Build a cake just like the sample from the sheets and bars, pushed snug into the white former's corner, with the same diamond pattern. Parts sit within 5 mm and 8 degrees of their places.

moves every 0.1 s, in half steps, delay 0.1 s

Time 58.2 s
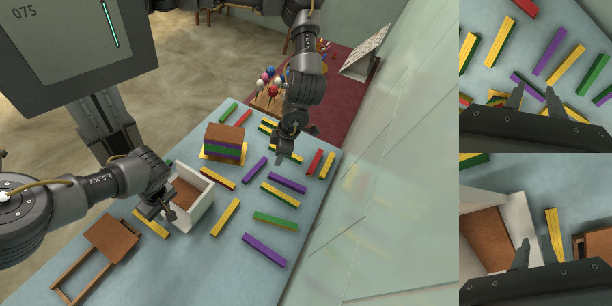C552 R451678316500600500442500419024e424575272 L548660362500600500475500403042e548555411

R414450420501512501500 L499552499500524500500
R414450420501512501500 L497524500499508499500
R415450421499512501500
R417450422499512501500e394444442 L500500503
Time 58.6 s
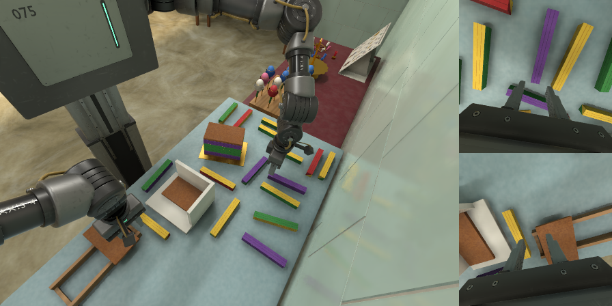C552 R433667299501600500435501424042e405565255 L548673362500600501452500412042e547563408

R417450422500512500500e382444450 L501500501
R422454428501510501500e380452460
R428458433501508501500e389458471
R445468450499506501500
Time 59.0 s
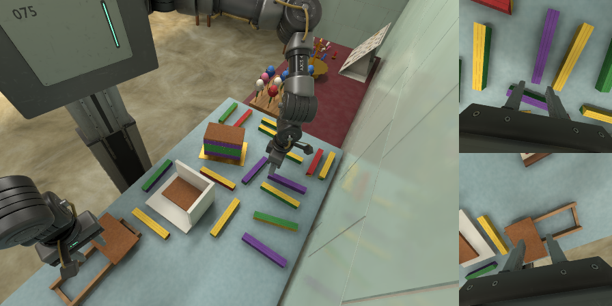C552 R415656284501600500429501430042e380555245 L548673362500600500452500412042e547563408

R466480469499504501500
R486490486
hold
hold
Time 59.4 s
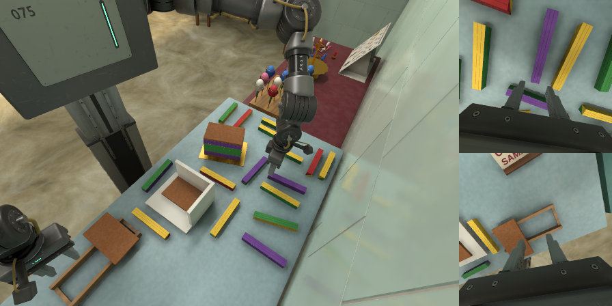C552 R407652276500600500427500432042e367550243 L548673362500600500452500412042e547563408

hold
R497500500 L499524499e496528501
L496548499e491548497
R500500500 L499556501
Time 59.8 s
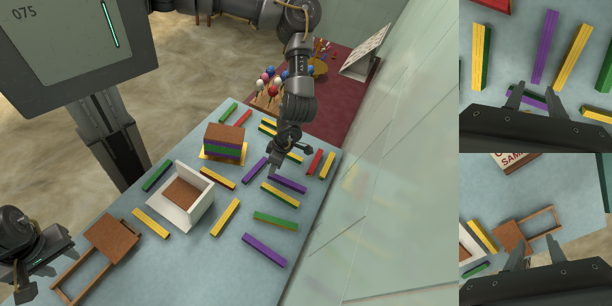C552 R407652276500600500427500432042e367550243 L548674362500600500452500412042e547565408

L500544500
L500530500
L500518500500500500473
hold
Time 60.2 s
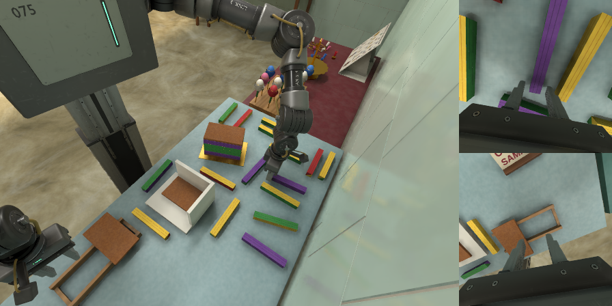C552 R407652276500600500427500432042e367550243 L548684362500600500452500412042e545572407

hold
L500500500
hold
hold
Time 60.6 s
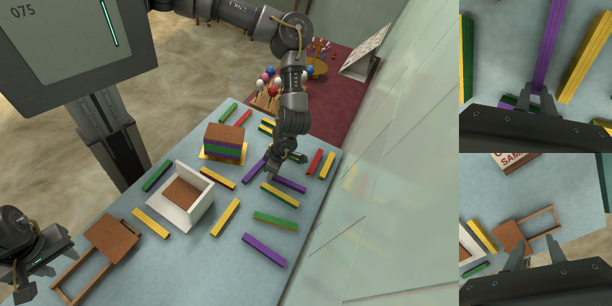C552 R407652276500600500427500432042e367550243 L548685362500600500452500412018e545573406

R503498503501500499500 L500496500
R514492514504500496500 L500478500
R529484531507500493500 L497452497499496501500
R553470554517500483500 L490420490496480504500
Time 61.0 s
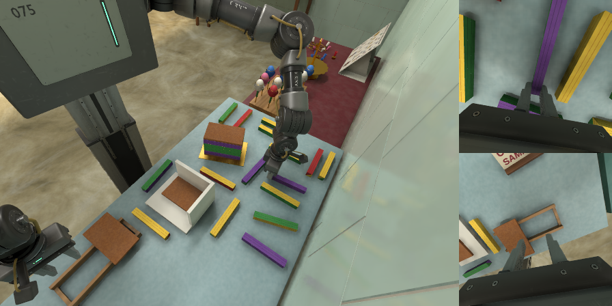C552 R408651277501600501427502432042e367550243 L548683362500600500452500412017e545572407

R574458576526500473500 L478396479493460507500
R584452589535500464500 L458394463490438516500e512450522
R588450593539500460500e474522498 L441408449490420521500
R591450593542500457500e477534500 L434430439493412527500
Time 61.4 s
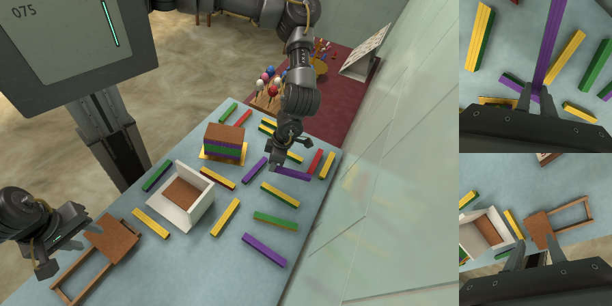C552 R423643292519597518429526434042e367550243 L543664358494600494478493403017e548562413

R595452594542500457500e489546500 L431446433495410531500
R592466589536500463500e510558504 L430464435498412534500
R584480583529500470500e528564508 L432474438499412535500
R563496561518500481500 L435476438502414538500
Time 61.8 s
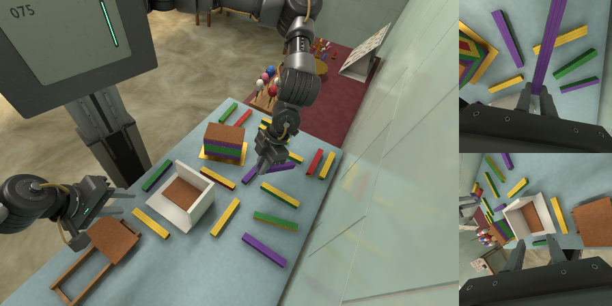C552 R442634311545579542442561446042e366559243 L528652345481597483543493410017e548561413

R537510539508500491500 L434478439505416541500
R517510517 L432476438509418542500
R503506506 L430476438512418545500
L431476436515420548500
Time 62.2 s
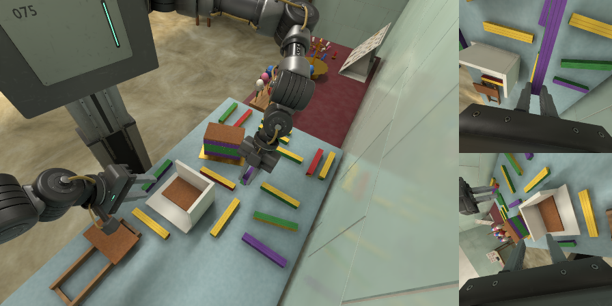C552 R451634320551571548448570451042e373566245 L516648333470591472583511446017e547568410

L430476435515424551500
L425476431519426555500e484538468
L422478428522428555500e479540461
R500500500501500499500 L418486424522436552500e472548454
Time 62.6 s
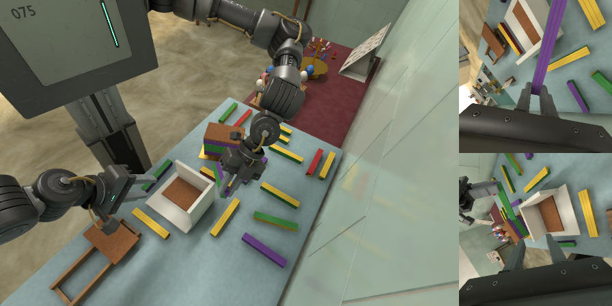C552 R451635320551571548448570451042e372567245 L499642318456581460586551509017e544576404

L418498424521444548500e467554451
L441518446513464532500e471546464
R500498500 L470530474507482515500
L491522494
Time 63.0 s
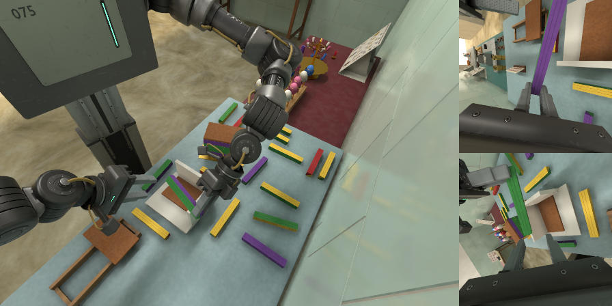C552 R451635320552570549449571452042e372567245 L483642303449572453555570546017e537586395

hold
L501500501499500501500
L500500500
hold
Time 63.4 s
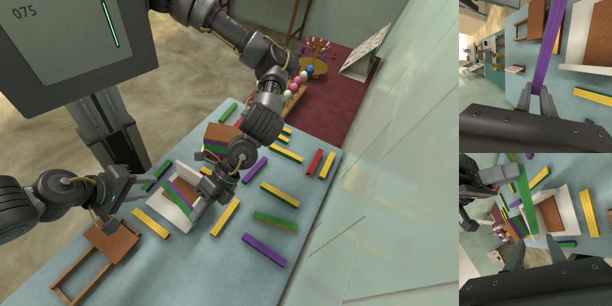C552 R452635320552571549448571452042e372567245 L482645302448571452552571548017e536588394

R501504501
R516520515
R530538529499502501500
R535542533
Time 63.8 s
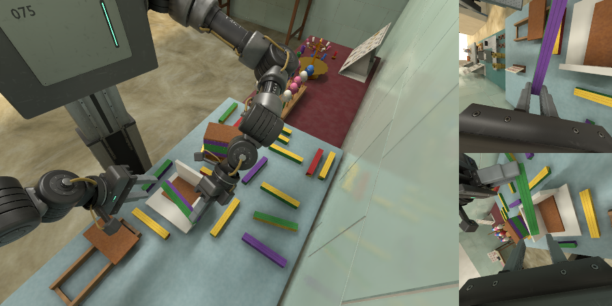C552 R453636321552570549449571452042e374569245 L482645302448571452551571548017e536589394

R529536528 L501500501
R517526517
R507516510500500500473
hold
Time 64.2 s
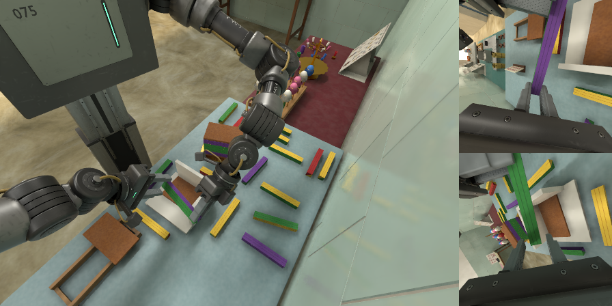C552 R459644327551571548448570452042e382576249 L482645302448571452551571548017e536589394

hold
R501500501
hold
hold
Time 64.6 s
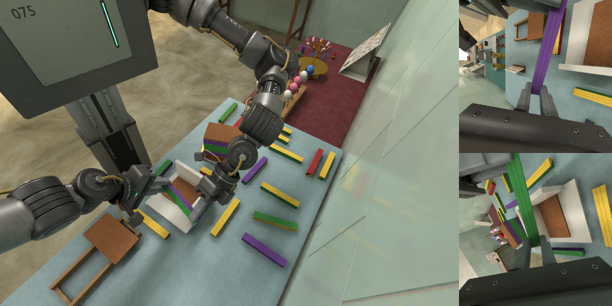C552 R459645327551571548448570452020e383577249 L482645302448571452551571548018e536589394

L500498500500500500522
hold
L499500501
hold
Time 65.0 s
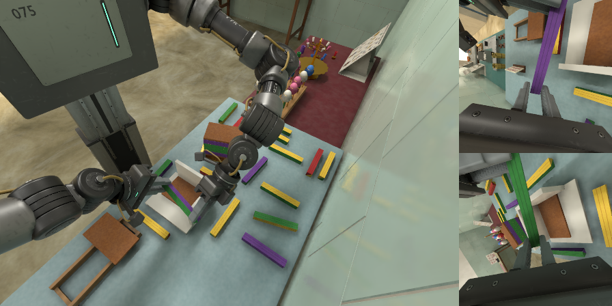C552 R459645327551571548448570452018e383577249 L482645302448571452552571548031e536588394

L501498501
L512482511
R497498503 L523468522
R492500517494498503500 L530460529
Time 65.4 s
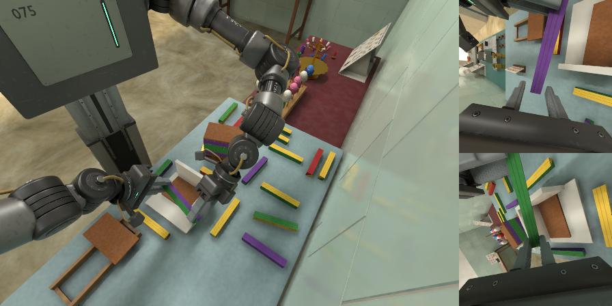C552 R459645327551571548448570452017e383577249 L483644303448571452551571548040e537588395

R484502537486496509500e555478512 L532462533499502499500
R476506557473492519500 L539480546496510490500
R470512571465490528500 L551504563493520482500
R470520574458486532500 L565520585488532472500
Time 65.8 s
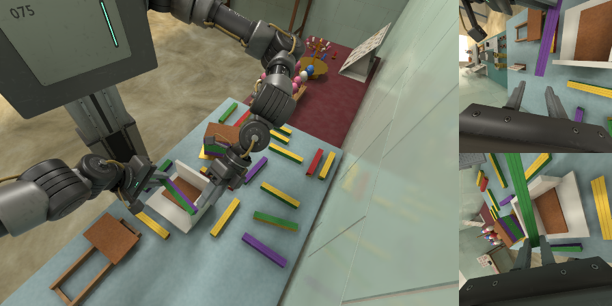C552 R456646334545579542445562444017e395573252 L490637310449572452555570546040e541582403

R473530568454484536500 L577526602482544464500
R480546561453484538500 L581526609479556455500e521460582
R485560553455486538500 L580526607479562452500e517454575
R496574541464488532500e580540639 L575526601481568451500
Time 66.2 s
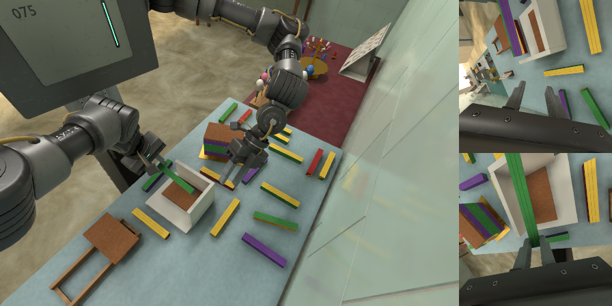C552 R451651347523595522440532426017e434560279 L503641327453577457577559522040e546576419

R506582528475490523500e537580600 L572526595484572451500
R510570515488494513500e508582555 L572524592485576452500
R510548507e498554526 L572524592486578454500
R507524504e497524509 L571524593489578456500
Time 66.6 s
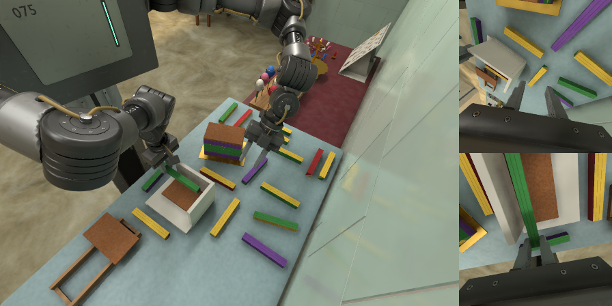C552 R452668355500600501444500417017e445573301 L522647351464587467590523464040e548568433

R503508503499500499500e500508506 L571522593492580459500
L572522595494582461500
L572522595496584463500
L574522596499584466500
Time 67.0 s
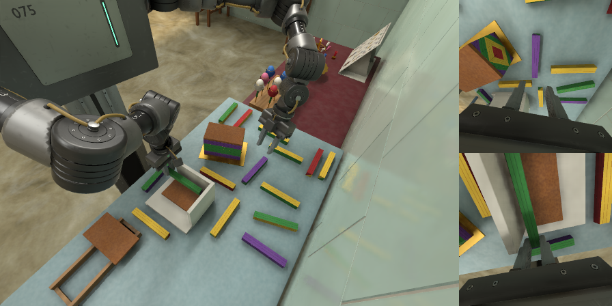C552 R453672356500600500444500417017e444576302 L538652371476595478557495418040e547563443

L578524598502586469500
L578524600505584472500
L578524603505580474500
L580526605507576479500
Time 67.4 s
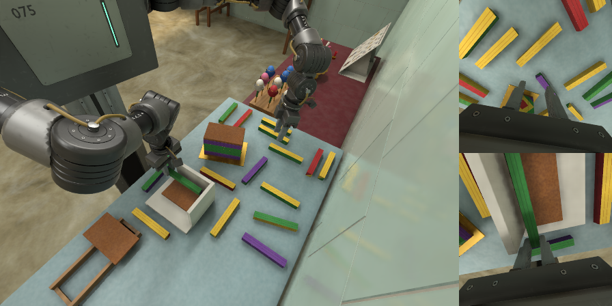C552 R453672356500600500444500417017e444576302 L554657392488599490497489401040e546561451

L578532603510568481500
L572540595510552487500e495502514
L562546580506536491500e499506504
L539546549503520494500e500514497
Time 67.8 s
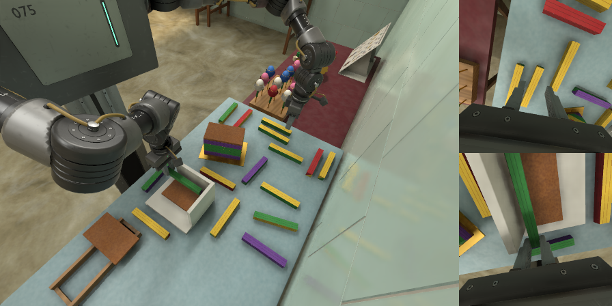C552 R453672356500600500444500417017e444576302 L569663411497600498453497412040e544561457

L517542525
L506524506
L500508500
hold
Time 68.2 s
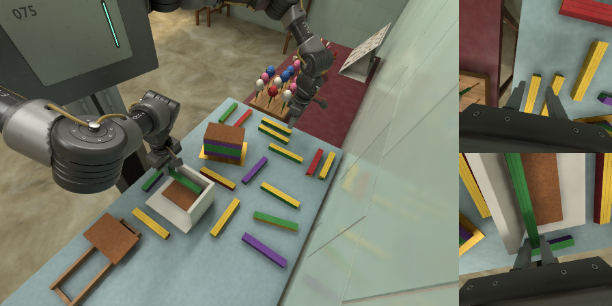C552 R453672356500600500444500417017e444576302 L577672421500600500442500418040e544564456

hold
hold
hold
R501514501 L500524497
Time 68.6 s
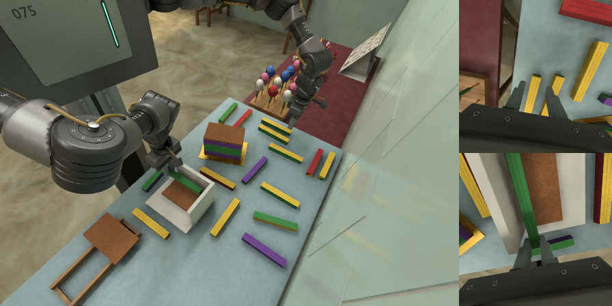C552 R453672356500600500444500417017e444576302 L577673420500600500443500418040e544564456

R506526503 L500548497
R507530504 L500554497
R507526504e492528503 L501544499
R504520504e489532500 L500530500
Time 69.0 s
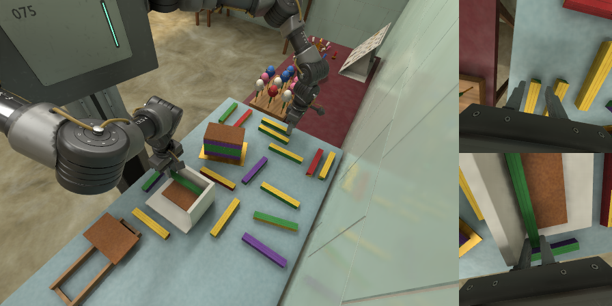C552 R454677356500600500444500417017e444579303 L577682420500600500443500418040e545569452

R501512504500500500514e490526499 L497518500500500500475
Re494514500
hold
hold
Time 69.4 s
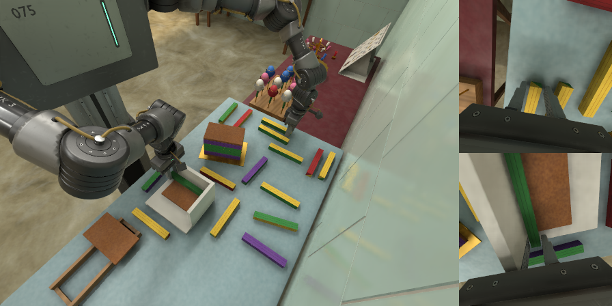C552 R454679357500600500444500417031e442584304 L577685420500600500443500418028e545571450

hold
L500500500
L500496500
R494492503 L500476500
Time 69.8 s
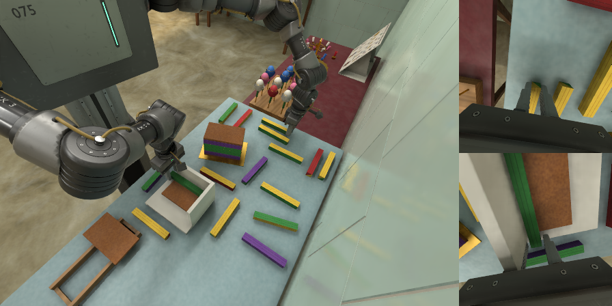C552 R454679357500600500444500417031e442584303 L577685420500600500443500418018e545571449

R489480503 L500452497500502500500
R484460496500496500500 L493420487500510500500
R477446478500488500500 L487396471500518500500
R459442441500470500500 L476398444500530500500
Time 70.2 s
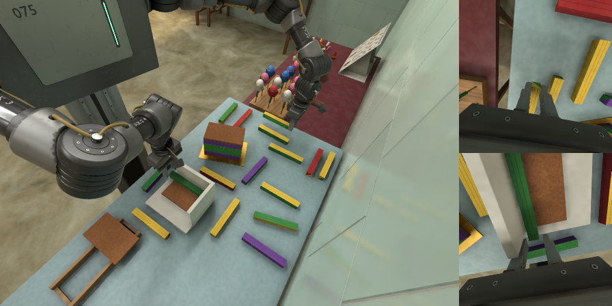C552 R452673357500600500446500416031e443582302 L576673418500600500439500421018e545566454

R443448406500452500511e473436410 L465416416500538500500
R436458382500438500500e454434392 L457440389501546501500
R434470375501430501500e434446387 L453464379501552501500
R434476372500422503500 L445482378501556501500
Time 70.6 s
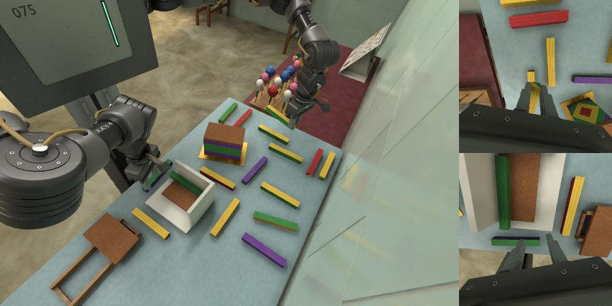C552 R440663337501600500480500402042e437570285 L569657400500600500418500442018e546558451

R436478377500418500500 L440490384500558500500e517492405
R434476381500416500500 L434490387500562500500
R433476380499416501500 L427490391500564500500
R434478378499420501500 L418490398500566500500
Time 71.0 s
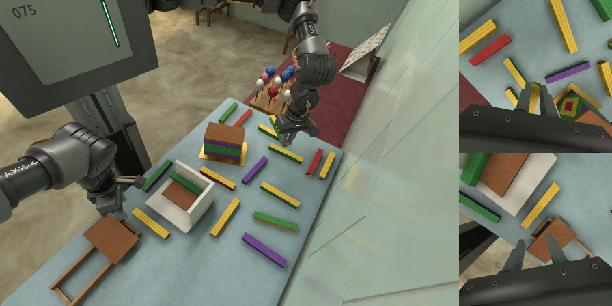C552 R426658311501600500539500408042e416561261 L555655375500600500401500483018e549556431

R436480380500426500500 L411490403499568501500
R437480384501434501500e346460443 L405490408500570503500
R443480395500446500500 L400490417500570500500
R458484417500464500500 L394490426500572500500e478492401
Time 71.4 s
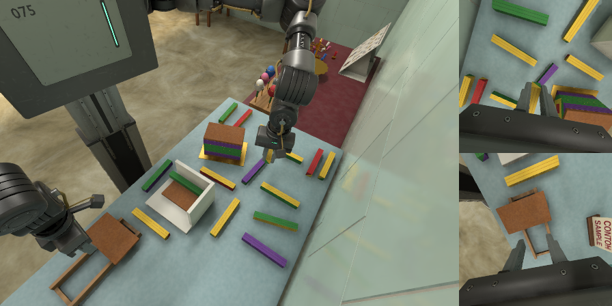C552 R412653286500600500579500439042e384553246 L536653355500600500406500534018e548556411

R471490447499478501500 L388492434500572500500e471488400
R485494475 L384492444500572500500
L380492454500572500500
R501500499 L375492465500570503500
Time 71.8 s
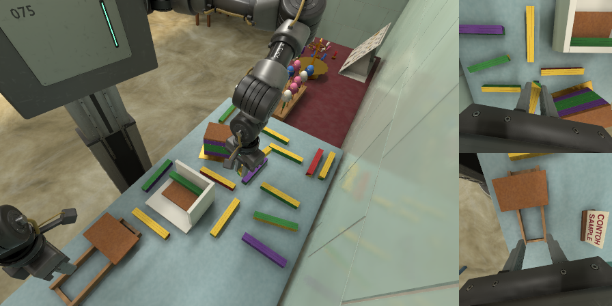C552 R407651276500600500587500450042e367550243 L511651342501600500437500577018e542554389

L372490474500568503500
L368488484500568500500
L370488494500566500500
R499500501 L370490505500564500500
